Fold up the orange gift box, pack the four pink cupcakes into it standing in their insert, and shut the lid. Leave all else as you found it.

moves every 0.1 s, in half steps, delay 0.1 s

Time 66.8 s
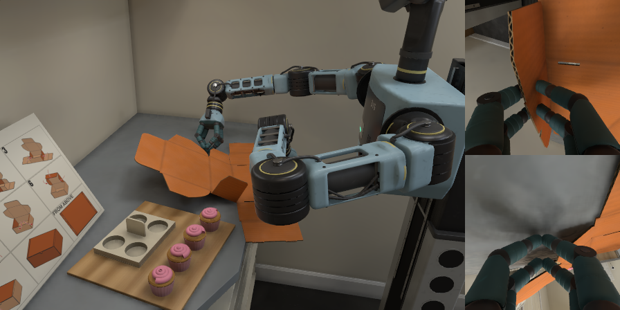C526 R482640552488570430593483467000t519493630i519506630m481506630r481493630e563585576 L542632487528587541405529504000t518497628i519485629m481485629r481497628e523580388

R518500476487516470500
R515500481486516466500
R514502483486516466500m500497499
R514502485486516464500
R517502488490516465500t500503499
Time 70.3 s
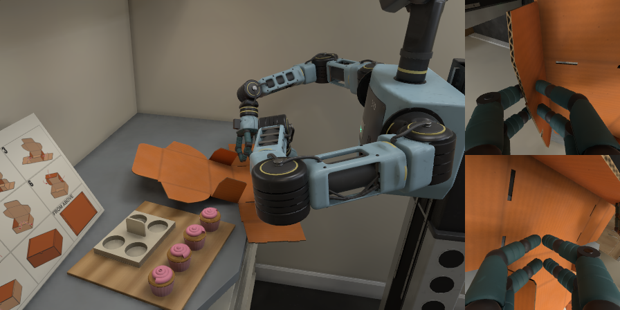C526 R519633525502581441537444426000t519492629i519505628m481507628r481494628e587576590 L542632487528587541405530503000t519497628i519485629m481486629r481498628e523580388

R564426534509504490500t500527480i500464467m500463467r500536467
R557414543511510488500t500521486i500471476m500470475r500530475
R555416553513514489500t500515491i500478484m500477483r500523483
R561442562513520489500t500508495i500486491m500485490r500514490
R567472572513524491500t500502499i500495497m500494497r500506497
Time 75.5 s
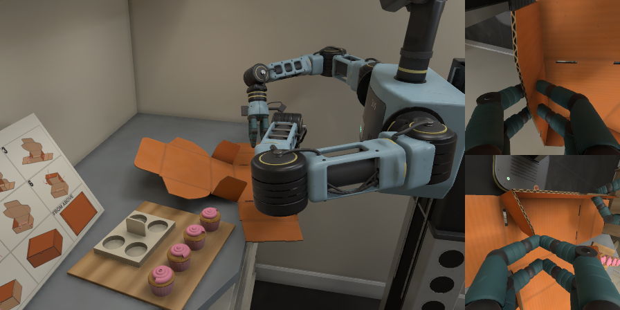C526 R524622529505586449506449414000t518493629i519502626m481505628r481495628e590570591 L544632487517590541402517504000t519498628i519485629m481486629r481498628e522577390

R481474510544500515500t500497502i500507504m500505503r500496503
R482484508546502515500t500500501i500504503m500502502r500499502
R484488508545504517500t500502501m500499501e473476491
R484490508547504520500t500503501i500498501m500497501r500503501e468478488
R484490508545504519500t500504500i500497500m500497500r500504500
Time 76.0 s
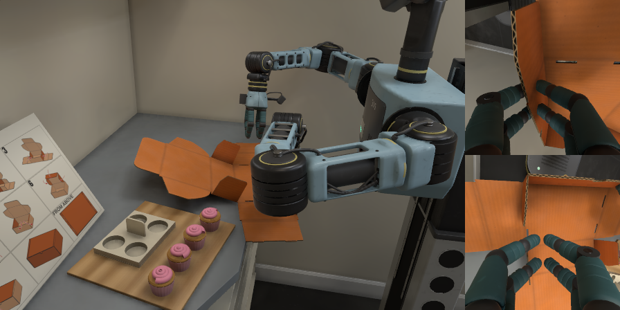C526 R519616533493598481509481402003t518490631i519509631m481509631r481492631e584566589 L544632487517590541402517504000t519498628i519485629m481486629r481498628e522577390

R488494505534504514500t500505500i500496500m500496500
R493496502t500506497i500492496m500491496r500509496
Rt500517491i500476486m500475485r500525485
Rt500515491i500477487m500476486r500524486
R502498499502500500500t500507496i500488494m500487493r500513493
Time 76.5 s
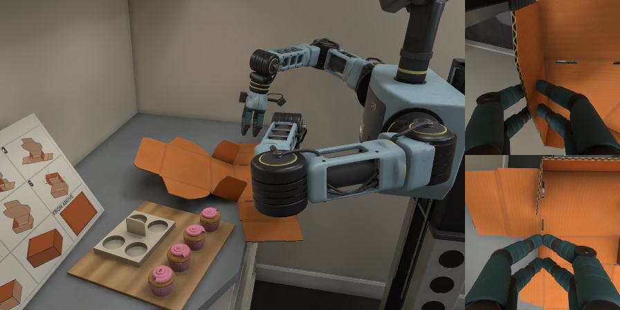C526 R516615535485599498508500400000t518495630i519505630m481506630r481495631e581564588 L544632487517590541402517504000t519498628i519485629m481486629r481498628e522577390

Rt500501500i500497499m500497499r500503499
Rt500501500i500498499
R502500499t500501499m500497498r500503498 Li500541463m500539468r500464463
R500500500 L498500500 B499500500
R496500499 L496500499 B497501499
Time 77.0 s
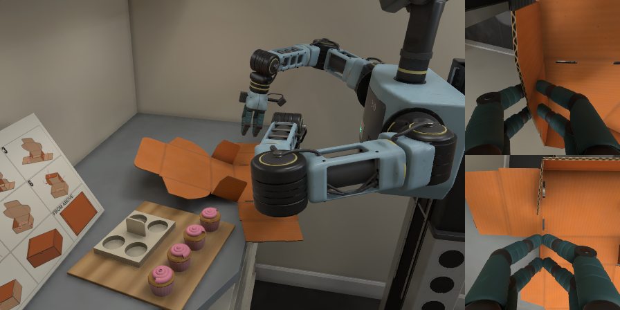C526 R516615535485599499508500400000t518493631i519507631m481507631r481494631e580564588 L544632487517590541402517504000t519498628i519485629m481486629r481498628e522577390

R492498500 L492498500 B496501498
R488498497500498500500 L490498500500498500500 B495501498
R484498500 L485498501 B493501498
R479500501 L483500502 B492502498
R477498501 L481500503 B491502497
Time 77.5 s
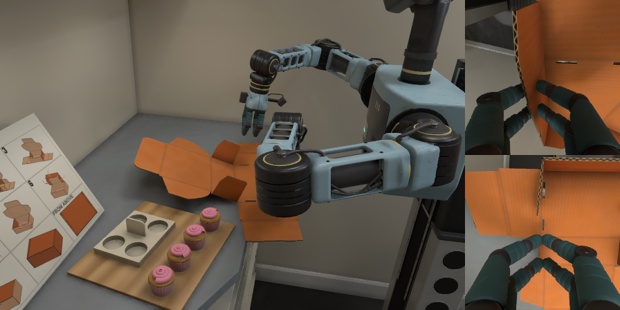C526 R517616535485599499508500400000t518493630i519506630m481507630r481494630e582564586 L544632487517590540402517504000t519498628i519486628m481486629r481498628e525577389

R473498500500498500500 L477500503502498500500 B489502496
R471498501 L474500504 B488502496
R468498503 L472500505 B487503496
R464498504501498502500 L468500505502498499500 B487503495
R462498503 L466500504502496499500 B486503495
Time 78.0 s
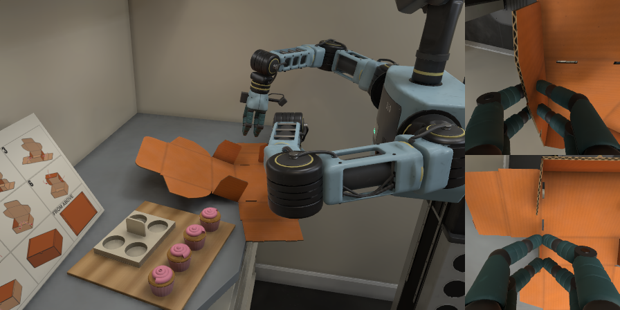C526 R517615535486599499508500400000t518493630i519506630m481507630r481494630e586564582 L545632487517590540402517504000t519498628i519486628m481486629r481498628e529577389

R460498503500496502500 L464500506 B485503495
R458500504 L463498507 B484504495
R458498504 L461498507500498500500 B484504495
R456498504502498500500r500503498 L462498505500496500500 B484503494
R454498503502498500500 L459500507 B483503494
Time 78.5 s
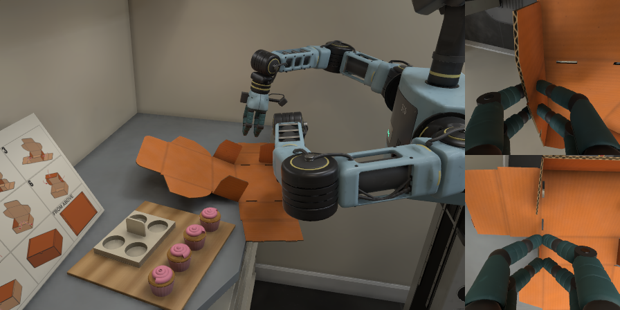C526 R518615535485599499508500400000t518493630i519506630m481507630r481494630e590564577 L545632487517590540402517504000t519498628i519486628m481486629r481498628e536577389

R453500505502496500500m500497499 L459500507502496500500 B483504494
R456498504r500503499 L461500507 B484504495
R456498502 L460500505 B484503495
R456498504500498502500 L459500507502496500500 B484503495
R458498504e472494479 L461500507 B484503495
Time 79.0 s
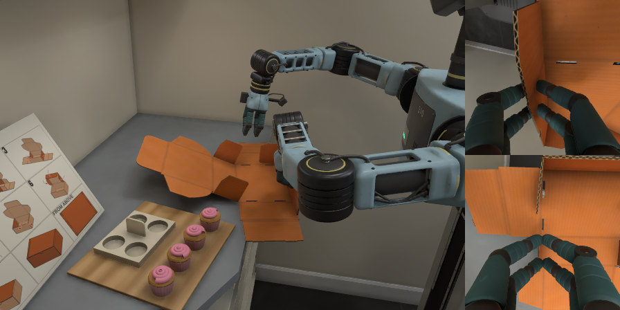C526 R517615535486599499508500400000t518493630i519506630m481507630r481494630e593564571 L545632487517590540402517504000t519498628i519486628m481486629r481498628e541578389

R460498505500496502500 L466498506 B485503495
R462498503 L466498506500498498500 B486503495
R464500504 L468500505 B487503495
R465500502501498502500 L468500505502496500500 B487503496
R469498501 L472500504 B488503496
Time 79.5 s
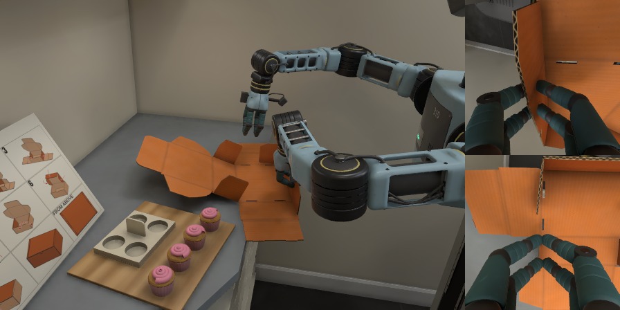C526 R517616535486599499508500400000t518493630i519506630m481507630r481494630e597563562 L545632487518590540402518504000t519498628i519486628m481486629r481498628e548578390

R473498502 L474498504 B490502496
R475498500 L479498503 B491502497
R477500503500498500500r500504499 L481500503500498498500 B492502498
R481498502 L483500502 B493501498
R486498499 L485500501 B495501498
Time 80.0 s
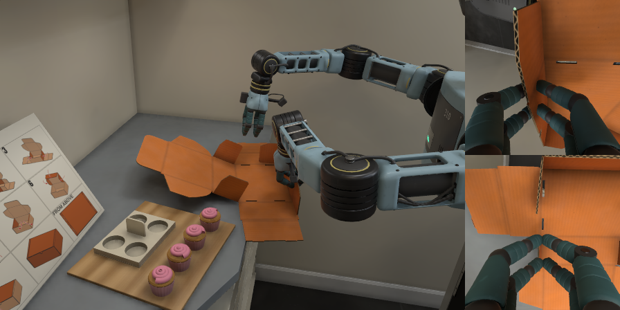C526 R517616535485599499508500400000t518493630i519506630m481507630r481494631e599563558 L545632487517590540402517504000t519498628i519486628m481486629r481498628e551578390

R492498500 B497501499
R494498501 L494500501 B498501499
R496498499
hold
L502498499
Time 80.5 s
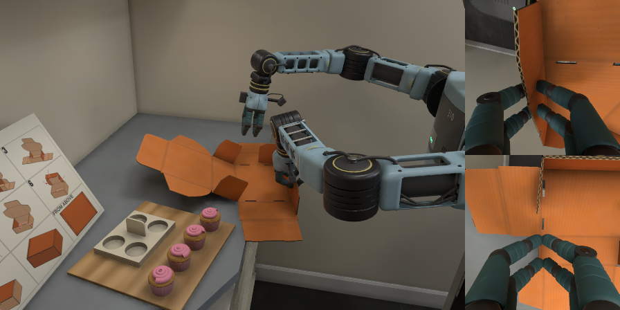C526 R517615535485599499508500400000t518493630i519506630m481507631r481494631e599564556 L544632487518590540402518504000t519498628i519486628m481486629r481498628e553578391

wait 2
R456504502501502504500 L500500498501500496500
R413510503500504508500 L499500498499500494500
R396522503500504510500
R414530499500504510500 L499500498501500496500
R449534498
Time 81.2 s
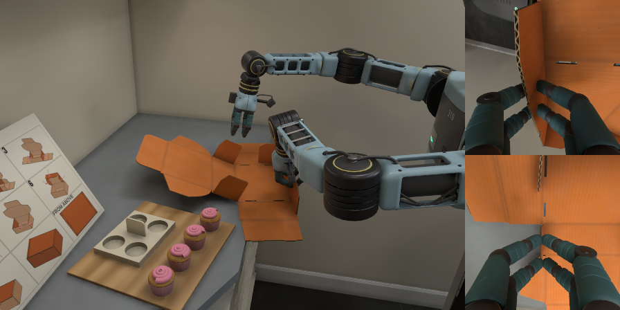C526 R506617535483598498507499400000t518493630i519506630m481507631r481494631e591565546 L544632487520590540402520503000t519498628i519486628m481486629r481498628e553579391

R480532499
R502526500
R515520499501502504500
R525510500501502506500
R537506501500500508500t500504499i500494497m500492496r500507496
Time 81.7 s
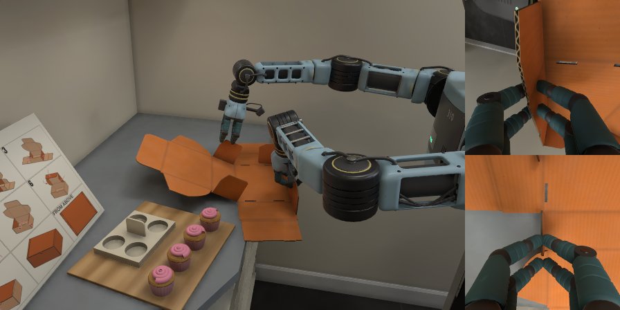C526 R499623535479598499505500400000t518494630i519506630m481507631r481494631e588568541 L544632487520589540402520504000t519498628i519486628m481486629r481498628e553579391

R547504503500500508500m500492497r500508497
R555504503i500494498
R559502504498500500500
R559504502500500492500t500504499i500494498
R559508504499500487500m500493497r500507497
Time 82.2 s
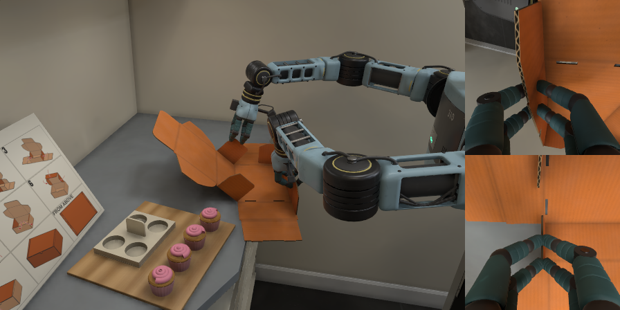C526 R508623536474597499505501400000t518495630i519505630m481505630r481496630e597568554 L544632487520589540402520504000t518498628i519486628m481486629r481498628e553579391

R555512503499500485500i500493497
R551516502499500485500t500505498i500492497
R545520501499500485500
R537520501501500488500m500493498
R529518501500500490500
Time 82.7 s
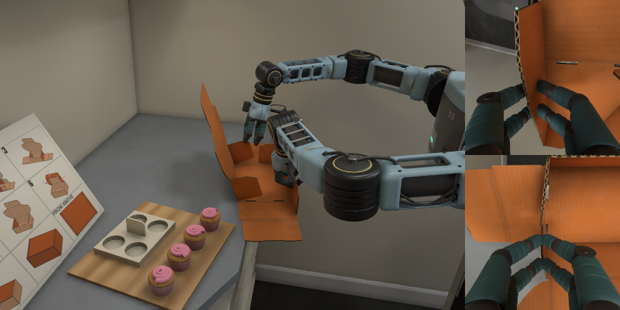C526 R519624537481598499505500400000t518494631i519506631m481505630r481496630e603567560 L544632487520589540402520504000t518498628i519486628m481486629r481498628e553579391

R519516497t500503499i500496498m500497499r500503499
R512516495500500498500m500498499
R505516489500500502500t500502499r500502499
R504518484499500504500t500504498i500493497m500495498r500506497
hold
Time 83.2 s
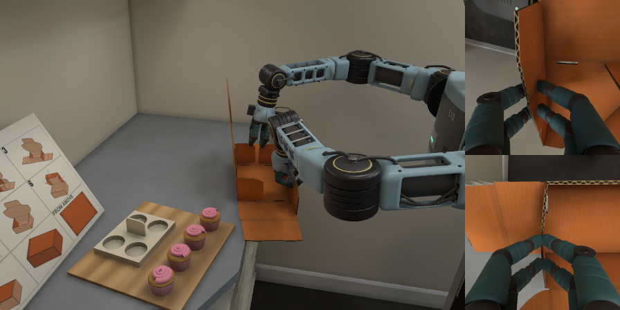C526 R523626536483599500505500400000t518495630i519506630m481505630r481496630e605568561 L544632487520589540402520504000t518498628i519486628m481486629r481498628e553579391

Rm500495498
Rm500494498r500507498
Rm500495498r500506498 L500498498
Rm500494498r500507498
hold
Lt500488493i500533475m499532478r500470474
Lt500496498i500513494m500512495r500488493
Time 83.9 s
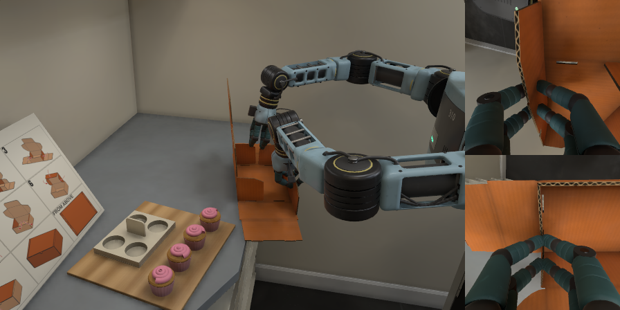C526 R523627535481598499505500400000t517496630i519505630m481505629r481496630e605568562 L544632487520589540402520503000t518499628i519485629m481485629r481499628e553579391

Lt500501500i500499500m500499500r500501500
Lt500503500i500497500m500497500r500503500
Lt500505500i500496500m500496500r500505500
Lt500519502i500488501m500489501r500518501
R500516500 Lt500519502r500518502
Lt500513501i500494501m500495501
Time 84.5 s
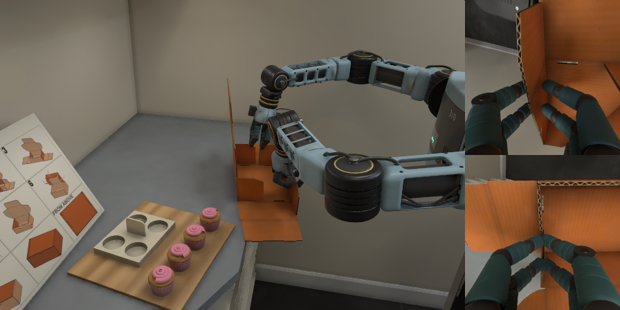C526 R523627535482598499505500400000t517496630i519505630m481505629r481496630e605568562 L544632487520589541402520504019t518512630i519477630m481477630r481510630e553579391

Lt500509501i500495501m500496501r500511501
L498494500t500517501i500485501m500485501r500519501
L499486498t500521500i500482500m500482500r500522500
L499474496500506502500i500489500m500488500
L502462492499512506500i500496500
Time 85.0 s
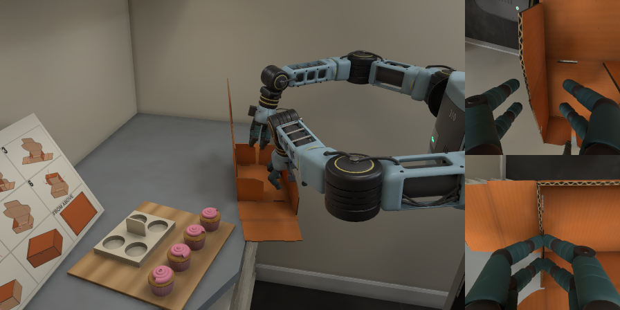C526 R523627535482598499505500400000t517496630i519505630m481505629r481496630e605568561 L544630487520589541402520504064t518539631i519459631m481459631r481538631e553578391

L505450487497520512500t500502500
L509446482494530517500
L511460480490552531500
L516478483486574542500
L521494489484590550500
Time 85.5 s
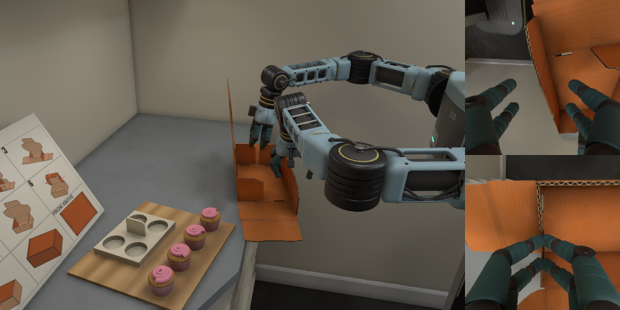C526 R523627535482598499505500400000t517496630i519505630m481505629r481496630e605568561 L546621483515594531405505531067t518541631i519458631m481459631r481541631e552572391

L527500492483594553500
L529506491482596555500
L531508491483592551500
L522506493489566536500
L513502499493534519500
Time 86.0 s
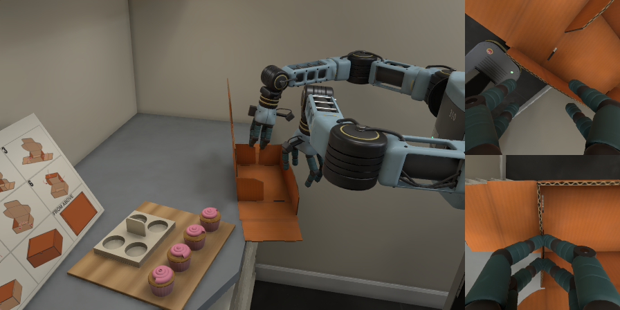C526 R523627535481598499505500400000t517496630i519505630m481505629r481496630e605568561 L551622481495599516443484581067t518541631i519458631m481459631r481541631e552567395

hold
hold
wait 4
L498502501
hold
hold
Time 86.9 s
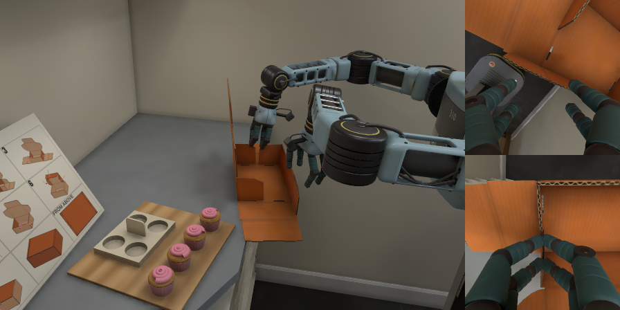C526 R523627535481598499505500400000t517496630i519505630m481505629r481496630e605568561 L552622481492599515452483586067t518541631i519458631m481459631r481541631e552565397

hold
hold
L498514500
L498528500
L498538500
L498540500
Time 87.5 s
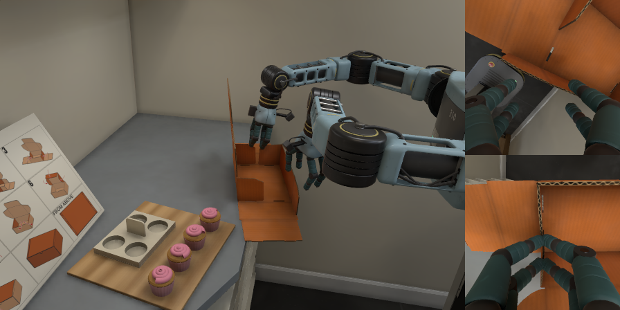C526 R523627535481598499505500400000t517496630i519505630m481505629r481496630e605568561 L551625481492599515452483586067t518541631i519458631m481459631r481541631e552566397

L498542500502500500500
L498540500502502500500t500502500i500498500m500498500r500502500
L494528499502516500500
L490514498500532500500t500504500i500496500m500496500r500504500
L488506497500544500500i500497500
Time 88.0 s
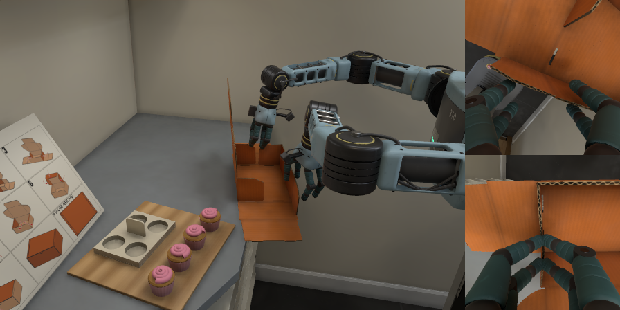C526 R523627535482598499505500400000t517496630i519505630m481505629r481496630e605568561 L551632481492598516456482588070t518543631i519457631m481457631r481543631e552570397

L486502499500548500500t500504500i500496500m500495500r500505500
L484500500500550500500t500503500
L483500502500550500500t500505500i500494500m500495500r500505500
L480500505500550500500i500494500m500496500r500504500
L479500511500548500500t500505500i500493500m500495500r500505500
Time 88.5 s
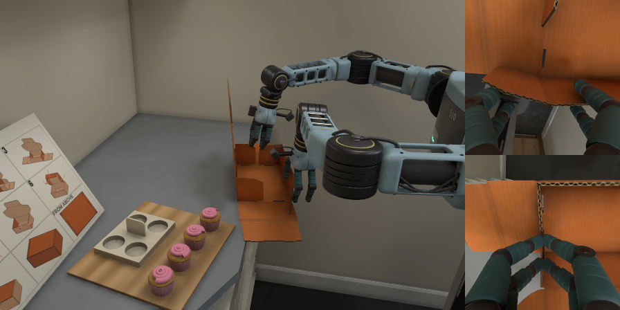C526 R523627535481598499505500400000t517496630i519505630m481505629r481496630e605568561 L548633481499598517493483598084t518550631i519449631m481451631r481549631e552572396

L475500519500548502500t500503500
L473500524502548500500t500499500i500500501m500501500r500499500
L473500537502548500500i500503500r500498500
L475500545502544500500t500499500i500501500m500499500r500499500
L478500556501536502500t500495501i500509501m500507501r500492501
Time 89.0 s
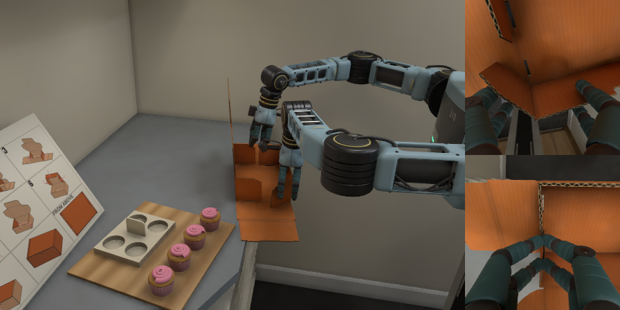C526 R523627535481598499505500400000t517496630i519505630m481505629r481496630e605568561 L542632487505598517527482595089t518551631i519446631m481449631r481550631e553573402

L481500561500528502500t500492501i500513502m500512501r500487501
L482500566t500495501i500510502m500508501r500492501
L484500566t500502499i500499499m500497499r500501499
L491500562502500500500t500503499i500498499m500497499r500506499
L499500555502492500500t500497499i500500499m500497499r500499499
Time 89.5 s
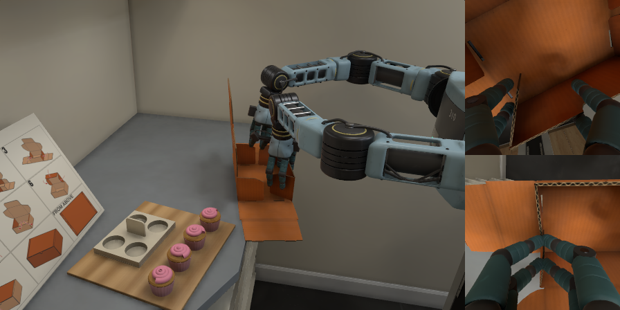C526 R523627535481598499505500400000t517496630i519505630m481505629r481496630e605568561 L539632500507599515538483591079t518547631i519452632m481450631r481544631e557574418

L507502539502480500500i500503500r500501500
L513502524501472502500t500495500i500504500
L510500511501476502500t500497500i500504499m500501500
L506500501502488500500t500508500i500494499r500507500
L494496490500510500500t500513501i500490500m500497501r500510500
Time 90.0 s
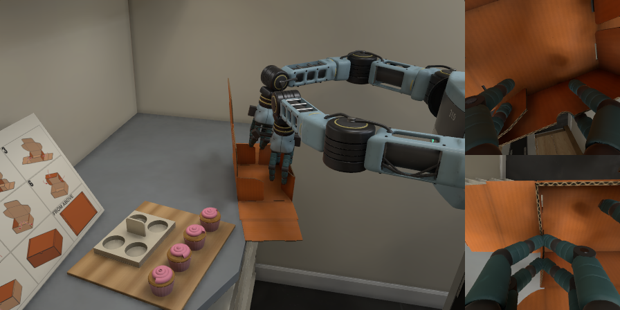C526 R523627535482598499505500400000t517496630i519505630m481505629r481496630e605568561 L540632505504598517526483595069t518542631i519456631m481448631r481545631e559573422

L485494476500526500500t500511500i500490500
L488490456500528500500m500497501
L498490440m500498500
L512490435500504500500
L519490439500494500500m500501500
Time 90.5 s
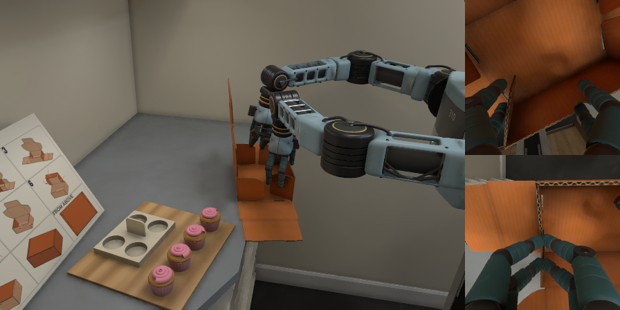C526 R523627535482598499505500400000t517496630i519505630m481505629r481496630e605568561 L539631498506598517538482591092t518554631i519446631m481444631r481554631e556573416

L516494459499492498500
L510498478499494498500
hold
hold
L498500500
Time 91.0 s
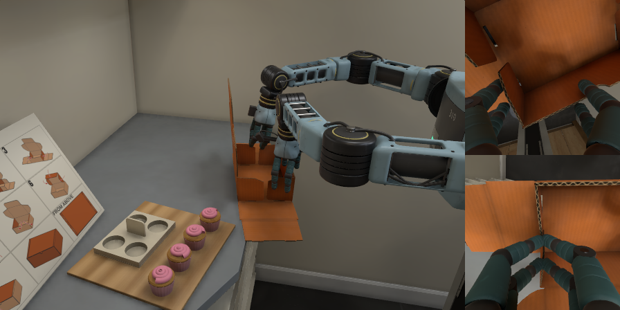C526 R523627535482598499505500400000t517496630i519505630m481505629r481496630e605568561 L542630491506598517535482592093t518554631i519445631m481445631r481554631e553572407

hold
R502514500500500498500
R502508499 L498500501
R502504499500500500500
R502498499 L498500501
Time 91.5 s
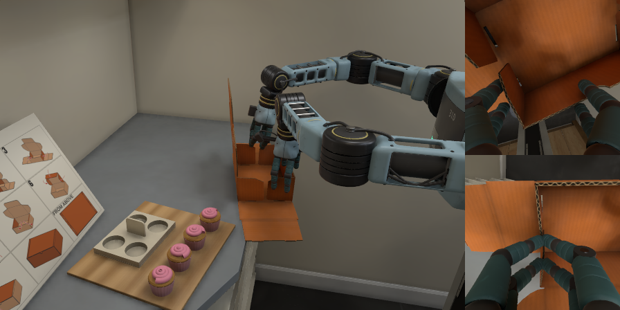C526 R523626535482598499505500400000t517496630i519505630m481505630r481495630e605568562 L541630491506598516535482592093t518554631i519445631m481445631r481554631e553572407

R503500497500500502500
R503508497501500502500t501504499i500493497r500508497
R503516495
R503522495501500502500
R503524497 L500484498
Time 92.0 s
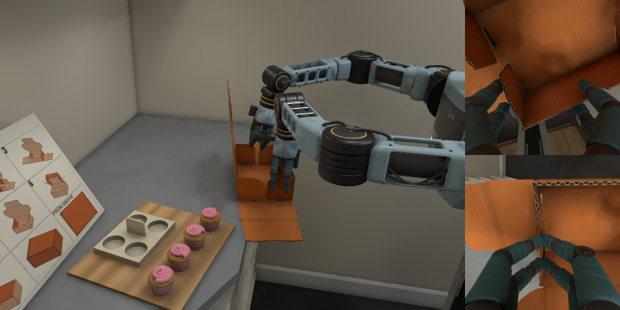C526 R523626534479598499505500400000t518496630i519505630m481505630r481495631e606568562 L541630491506598516535482592093t518554631i519445631m481445631r481554631e554572407

R502524499 L500456500
L499438498502496500500
Rm500493498 L499442494508490502500
L498460481514482503500
L499476463521476507500e490486421
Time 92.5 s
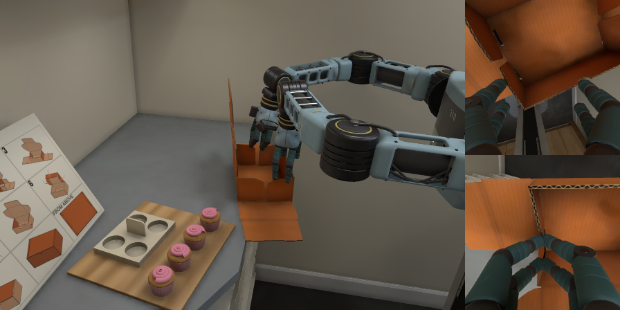C526 R523627533478598499505500400000t517496630i519505630m481505630r481496631e606569562 L541621490504598519532480593093t518554631i519445631m481445631r481554631e553568406

L501484445525470508500
L502492433527468507500
L506498425526468502500
L507504419527466500500
L509508412525466500500
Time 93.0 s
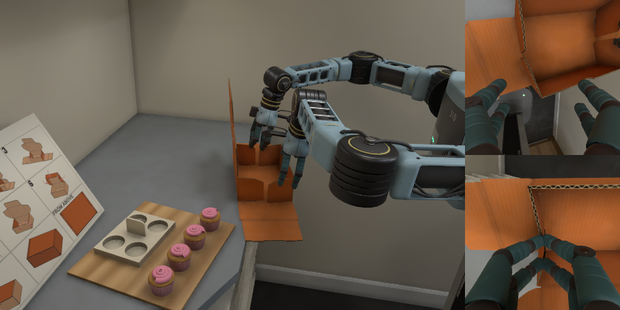C526 R523627533478598499505500400000t517496630i519505630m481505630r481495631e606569562 L541618478493593537513464593093t518554631i519445631m481445631r481554631e553567385

L511512406525464498500
L510516401525464498500
L508518401525464498500
L503520404523468499500
L500524409520472501500
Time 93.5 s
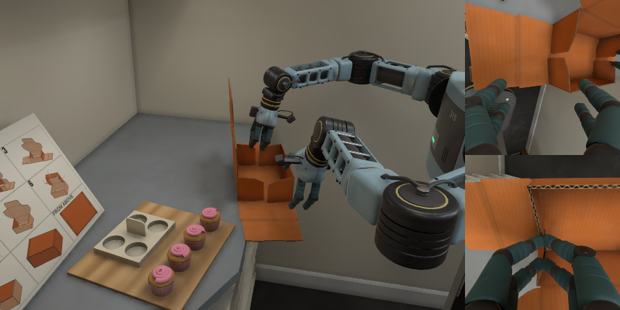C526 R523627533478598499505500400000t517496630i519505630m481504630r481495631e606569562 L543620458481584551489446584093t518554631i519445631m481445631r481554631e563572357

L494534414516476502500
L491546418514480501500
L487560421512484503500
L484572422511486505500
L482586423511486505500
